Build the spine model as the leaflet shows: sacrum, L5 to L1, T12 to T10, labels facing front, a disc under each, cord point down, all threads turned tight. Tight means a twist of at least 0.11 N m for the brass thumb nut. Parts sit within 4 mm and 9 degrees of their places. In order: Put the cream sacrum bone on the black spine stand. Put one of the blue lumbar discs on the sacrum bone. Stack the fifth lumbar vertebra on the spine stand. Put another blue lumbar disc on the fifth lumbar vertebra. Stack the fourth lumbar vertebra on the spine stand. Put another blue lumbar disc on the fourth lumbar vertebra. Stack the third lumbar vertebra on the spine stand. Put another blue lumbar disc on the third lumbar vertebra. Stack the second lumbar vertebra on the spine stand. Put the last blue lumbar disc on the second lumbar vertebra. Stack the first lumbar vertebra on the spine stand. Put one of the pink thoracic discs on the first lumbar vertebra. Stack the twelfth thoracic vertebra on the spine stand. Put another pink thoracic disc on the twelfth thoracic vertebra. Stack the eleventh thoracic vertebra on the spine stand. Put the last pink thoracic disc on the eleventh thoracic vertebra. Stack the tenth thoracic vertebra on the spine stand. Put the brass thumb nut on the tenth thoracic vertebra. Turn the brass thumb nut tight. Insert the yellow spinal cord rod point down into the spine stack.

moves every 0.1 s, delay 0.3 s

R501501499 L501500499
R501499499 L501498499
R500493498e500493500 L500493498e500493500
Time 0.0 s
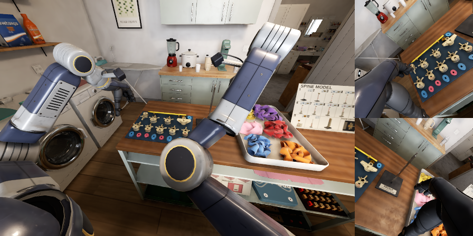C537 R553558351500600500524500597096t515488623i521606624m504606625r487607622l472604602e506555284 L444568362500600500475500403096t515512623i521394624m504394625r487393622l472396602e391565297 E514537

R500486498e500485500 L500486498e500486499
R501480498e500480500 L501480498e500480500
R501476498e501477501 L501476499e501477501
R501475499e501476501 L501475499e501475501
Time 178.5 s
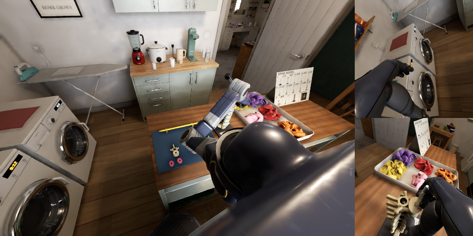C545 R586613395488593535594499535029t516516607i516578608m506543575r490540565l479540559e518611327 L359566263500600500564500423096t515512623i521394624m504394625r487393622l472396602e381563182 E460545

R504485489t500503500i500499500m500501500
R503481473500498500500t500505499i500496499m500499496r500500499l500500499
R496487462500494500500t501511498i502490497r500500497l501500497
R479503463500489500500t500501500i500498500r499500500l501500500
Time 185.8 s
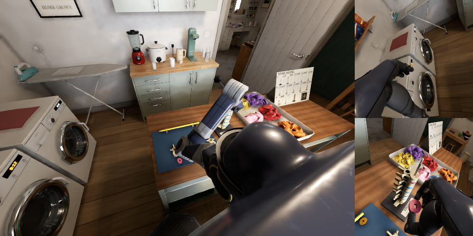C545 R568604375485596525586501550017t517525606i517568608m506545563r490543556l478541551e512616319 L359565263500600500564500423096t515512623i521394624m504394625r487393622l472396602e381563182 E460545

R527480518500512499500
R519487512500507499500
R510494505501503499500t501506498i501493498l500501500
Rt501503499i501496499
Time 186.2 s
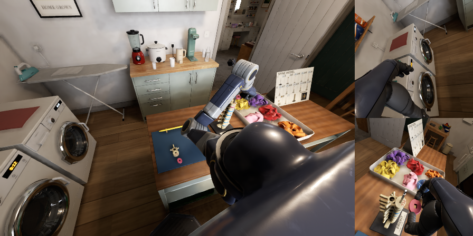C545 R585592386491596527596501529017t517525606i517568608m506545563r490543556l478541551e521600336 L359565263500600500564500423096t515512623i521394624m504394625r487393622l472396602e381563182 E460545

R500500499l501500500
Ri500497499m500499501r500500501l501499501
R500501501500501500500r500499501
R499502507500502500500m500499502
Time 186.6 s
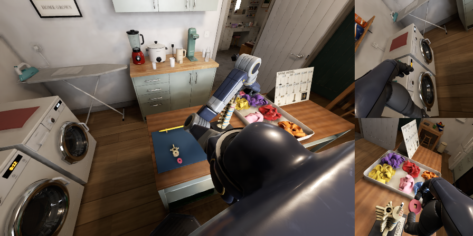C545 R588590388493596528597500526017t517525607i517568608m506545563r490543556l478542551e522598337 L359565263500600500564500423096t515512623i521394624m504394625r487393622l472396602e381563182 E460545

R497502514500503500500
R497504515500503500500
R498507511500502500500
R499508505
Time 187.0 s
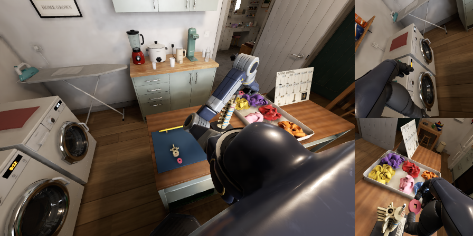C545 R587590391494596528597500523017t517525607i517569608m506544565r490542557l478541552e522598338 L359565263500600500564500423096t515512623i521394624m504394625r487393622l472396602e381563182 E460545

R500507501
R501504499
hold
hold
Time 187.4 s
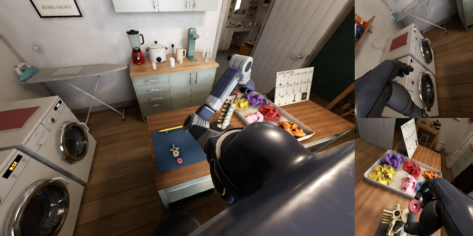C545 R586593394494596528598500522017t517525607i517569608m506544565r490542557l478541552e521598337 L359565263500600500564500423096t515512623i521394624m504394625r487393622l472396602e381563182 E460545

R501501499500501500500
hold
R500505499
R500509499
R501511499
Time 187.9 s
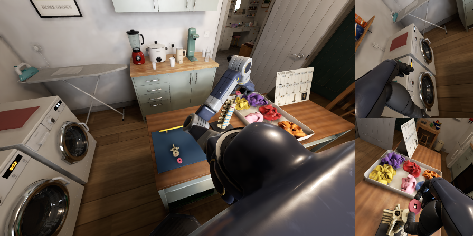C545 R586593394494596528598500521017t517525607i517569608m506544565r490542557l478541552e521599337 L359565263500600500564500423096t515512623i521394624m504394625r487393622l472396602e381563182 E460545

R501512499
R501517499
R501521499
R501524499
